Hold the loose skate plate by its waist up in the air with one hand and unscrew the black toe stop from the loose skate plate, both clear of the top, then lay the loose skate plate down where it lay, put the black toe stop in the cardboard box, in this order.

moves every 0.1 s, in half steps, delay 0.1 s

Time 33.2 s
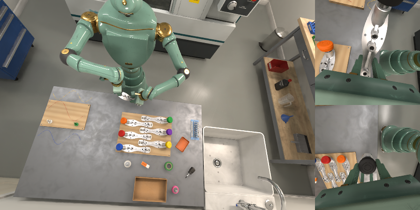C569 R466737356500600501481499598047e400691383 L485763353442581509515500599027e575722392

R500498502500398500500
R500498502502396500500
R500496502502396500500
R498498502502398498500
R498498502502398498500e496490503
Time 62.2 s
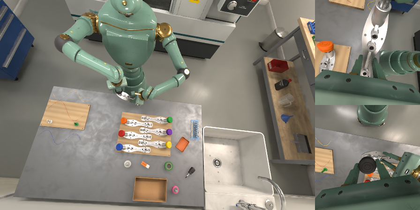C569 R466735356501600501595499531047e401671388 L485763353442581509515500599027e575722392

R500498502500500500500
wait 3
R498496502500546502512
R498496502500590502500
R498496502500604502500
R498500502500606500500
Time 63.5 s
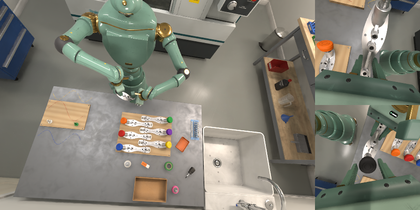C569 R466735356500600501541501409059e401672387 L485763353442581509515500599027e575722391

R498502502498606502500
R500500502500604502500
R500500502500604500500
R500500502500606500500
R500498502500606500500
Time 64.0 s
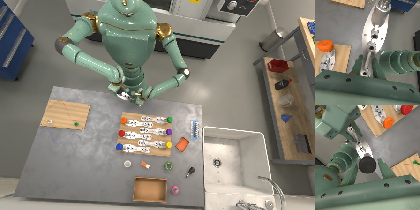C569 R465735356500600501443501418059e400674387 L485763353442581509515500599027e575722391

R500498500500606502500
R500500500500606502500
R500500502500606502500
R498498502498606502500
R498498502498606502500
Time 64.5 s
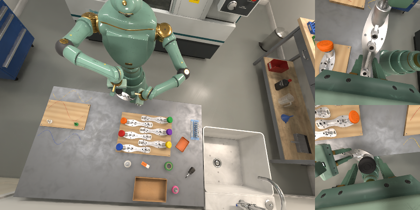C569 R465735356500600501400500506059e400676386 L485763353442581509515500599027e575722391

R500500502500604500500e495520495
R500500502500604500500
R500498502500606502500
R500498502500606502500
R500500502500606502500
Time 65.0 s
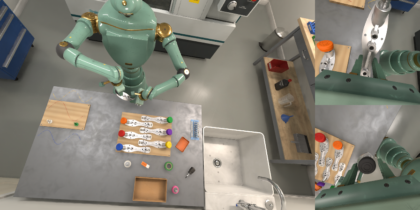C569 R465735356500600501453499588059e399680385 L485763353442581509515500599027e575722391

R500500500500606500500
R500500502500606500500
R500498502500604502500
R500498502500590502478
R500498502500516500500
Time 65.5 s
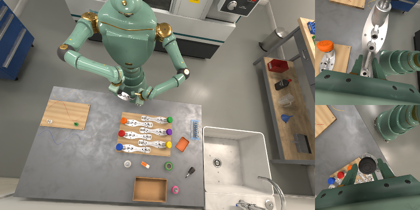C569 R465735356500600501550499587054e399684384 L485763353442581509515500599027e575722391

R498500502500434500500
R498500502500398500500
R500498502500394498500
R500498502500394500500
R500496502500394500500
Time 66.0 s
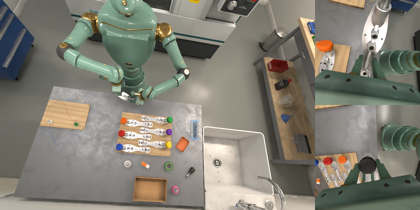C569 R465735356500600501485499599047e399682385 L485763353442581509515500599027e575722391

R498498502502394500500
R498498502502394500500
R498498502502394500500
R499498504502394502500
R499498504500394502500
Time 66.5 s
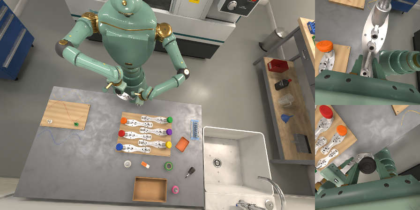C569 R465735356501600500408501538047e399678386 L485763353442581509515499599027e575722391

R499498504500396502500
R498498502500396502500
R498498502500394502500
R498498500500394502500
R498498502500394502500
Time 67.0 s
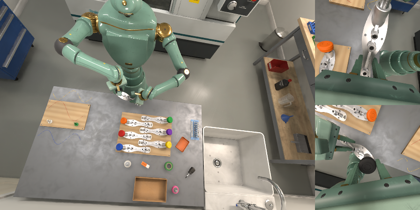C569 R466735356501600500419501441047e400675387 L485763353442581508515501599027e575722392

R498498502500394502500
R498496502500394502500
R498496500500394500500
R498496500500394500500
R498496502500396500500
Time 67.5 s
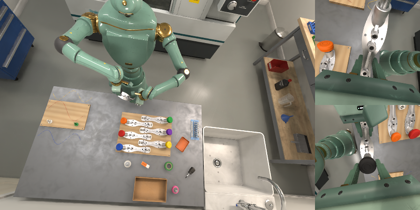C569 R466735356501600501509501400047e400673387 L485763353442581509515500599027e575722391

R498496502500394500500
R498496502500394500500
R498496502500394500500
R498496502500394500500
R498496502500394500500
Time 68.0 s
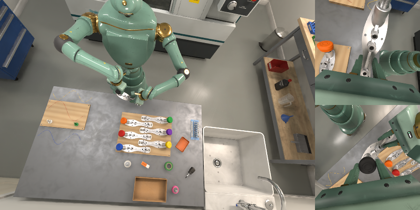C569 R466734356501600500590499456047e401671388 L485763353442581509515500599027e575722391

R498496502500394502500
R498496502500402502500
R498496502500440502500
R498496502502480502500
hold
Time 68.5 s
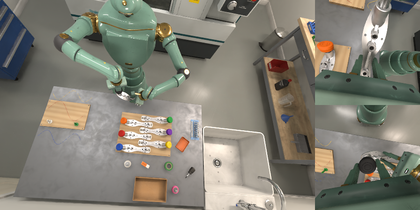C569 R466734356501600501595499531047e401670388 L485763353442581509515500599027e575722391

hold
R500498502500500500500
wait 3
R498496500500548502512
R498496500500592502500
R498498502500606502500
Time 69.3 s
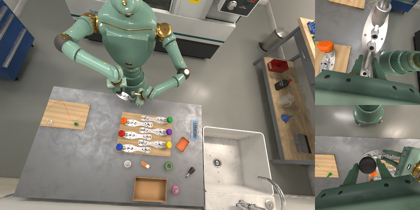C569 R465734356501600501600499508059e401670388 L485763353442581509515500599027e575722391

R500500502500606502500
R500500502500606502500
R500502502500606500500
R500502502500606500500
R498500502500606502500
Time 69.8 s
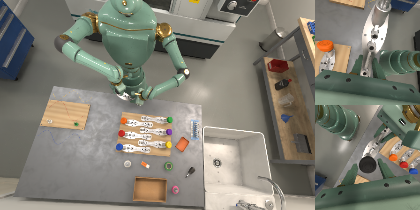C569 R465734356501600501558500419059e401671388 L485763353442581509515500599027e575722391

R500500500500606502500
R500500500498606500500
R500500502498606500500
R500500502500606502500
R500500502500604502500
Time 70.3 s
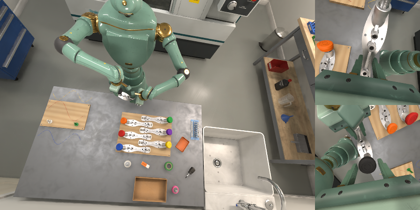C569 R465735356500600500460501408059e400673387 L485763353442581509515500599027e575722391

R500498502500604500500
R498498502500606500500
R498498502500606502500
R500500502500606502500
R500500502498606502500
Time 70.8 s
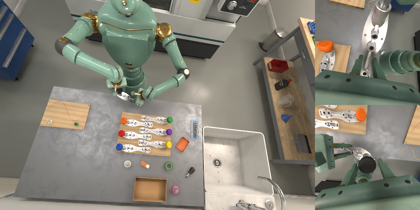C569 R465735356500600501401500486059e400675387 L485763353442581509515500599027e575722391

R500500502498606502500
R500498500500606500500
R500498500500606500500
R498500502500606502500
R500500502500606502500
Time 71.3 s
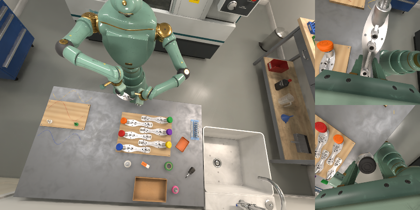C569 R465735356500600501437499578059e400677386 L485763353442581509515500599027e575722391

R500498502500606500500
R500498502500606500500
R500500502500606502500e497520496
R500500502500604502500
R500498502500590502478
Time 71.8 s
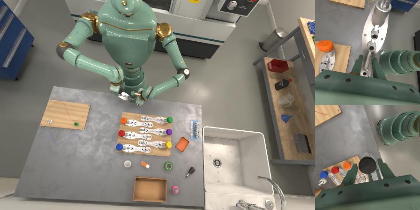C569 R465735356500600501534499594059e399681385 L485763353442581509515500599027e575722391

R500498500500516500500
R500500502500434498500
R498498502500398498500
R500498502500394500500
R500498502500394500500
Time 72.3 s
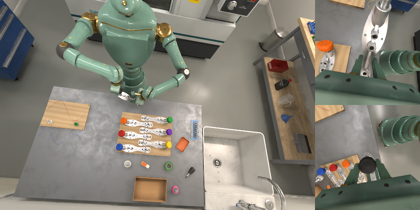C569 R465735356500600501506499600047e399681385 L485763353442581509515500599027e575722391

R500498502500394500500
R498498502502394500500
R499498504502394500500
R499498504502394500500
R499498504502394502500
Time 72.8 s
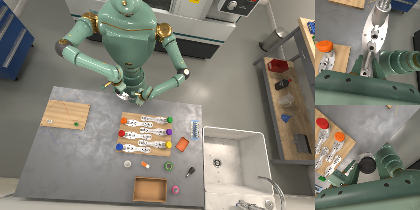C569 R465734356501600500418501557047e399677386 L485763353442581509515499599027e575722391

R498498502502394502500
R498498502500394502500
R498498502500394502500
R498498502500394502500
R498498502500394502500
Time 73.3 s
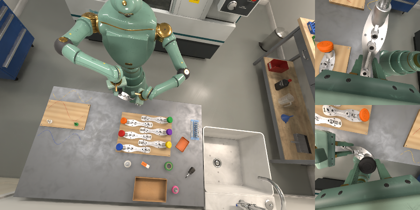C569 R466734356501600501409501459047e400675387 L485763353442581509515500599027e575722392

R498496502498394502500
R498496500498394502500
R498498500500394500500
R498498500500396500500
R498496502498396500500
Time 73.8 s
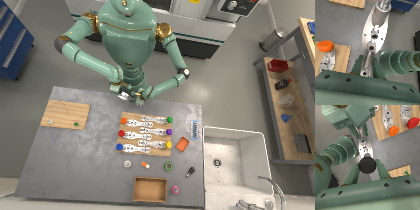C569 R466734356501600501488501401047e400672387 L485763353442581508515500599027e575722391

R498496502498394500500
R498496502500394500500
R498496500500394500500
R500496500500394500500
R500496502500394500500
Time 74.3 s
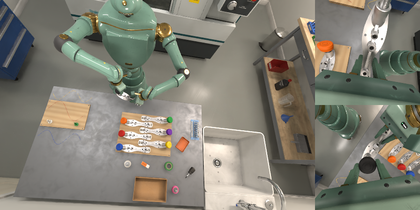C569 R465734356501600501578499438047e401671388 L485763353442581509515500599027e575722391

R498496502500394500500
R498496502500394500500
R498496502500402502500
R498496502500440502500
R498496502500480502500
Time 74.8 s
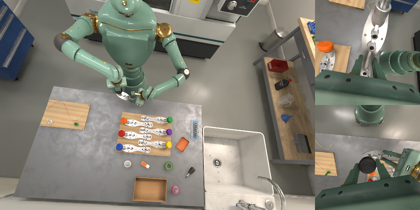C569 R466734356501600500596499528047e401670388 L485763353442581509515500599027e575722391

hold
hold
R500498502500500500500
hold
hold
hold
R500498502500500500500
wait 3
R498496502502546502512
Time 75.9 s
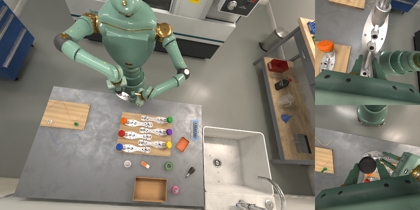C569 R466734356501600500595499532047e401670388 L485763353442581509515500599027e575722392

R498496500502592502500
R498496500500606502500
R498500502500606502500
R500502502500606502500
R500500502500606500500
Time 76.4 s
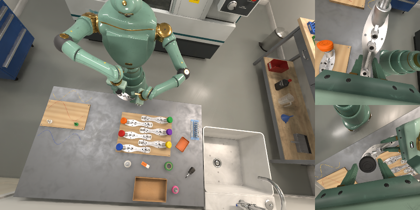C569 R465734356500600501591500458059e401670388 L485764353442581509515500599027e575722391

R500500502500606500500
R498500502500606502500
R500500502500604502500
R500502502500604500500
R500502502498606500500
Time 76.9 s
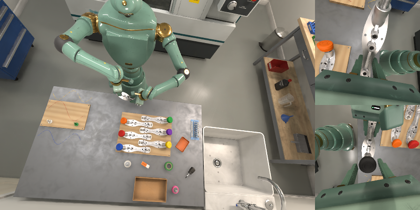C569 R465734356500600501511501401059e401671388 L485763353442581509515500599027e575722391

R500498500498606502500
R500498502500606502500
R500500502500606500500
R500500500500606500500
R498498502500604502500
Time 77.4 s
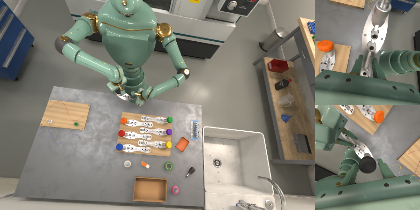C569 R466734356500600501421501439059e400673387 L485763353442581509515500599027e575722391

R498498502500604502500
R500498502498606502500
R500498502498606502500
R500500502500606500500
R500500500500606500500
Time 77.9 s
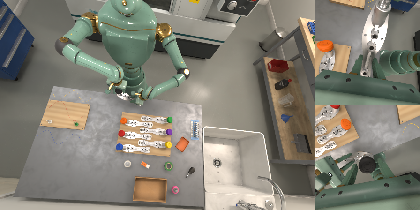C569 R465734356499600501407499536059e400675386 L485763353442581509515500599027e575722391

R500500500500606502500
R500500502500606502500
R500498502500604500500
R498498502500604500500
R498500502500606502500
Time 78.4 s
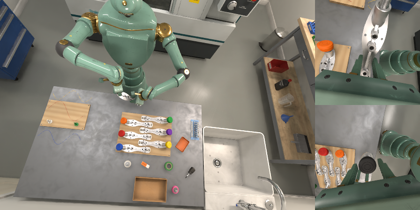C569 R465734356500600501492499600059e399679385 L485763353442581509515500599027e575722391

R500500502500606502500
R500498502500598502500
R500498502500560500500
R500500502500520500500
hold
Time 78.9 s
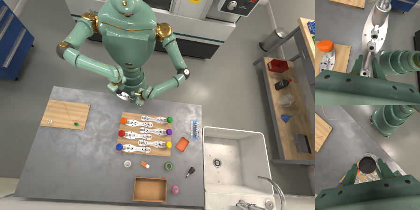C569 R465734356500600501564499577059e399681385 L485763353442581509515500599027e575722391

hold
R500498502500452500478
R500498502500406498500
R500498500500394498500
R500496502500394498500
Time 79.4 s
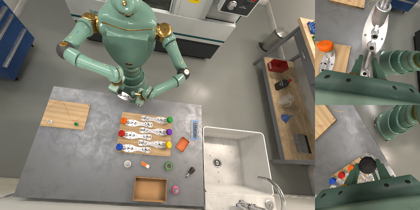C569 R465734356500600501534499594047e400680385 L485763353442581509515500599027e575722391

R500496502500392498500
R500496502500392500500
R498498502502392500500
R498498502502392500500
R498498502502392500500
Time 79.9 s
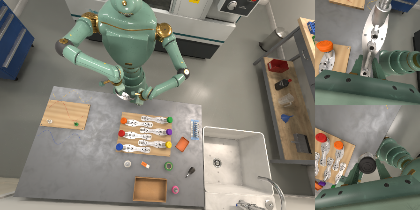C569 R466734356500600500436500577047e400676386 L485763353442581509515499599027e575722391

R498498502502392500500
R499498504500394502500
R499498504500394502500
R498496502500392502500
R498496500500392502500
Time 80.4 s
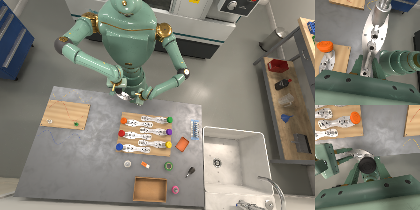C569 R466734356501600500401501484047e400674387 L485763353442581509515500599027e575722391

R498498502500392502500
R498498502500392500500
R498496502500392500500
R498496500500392500500
R498496500500392500500
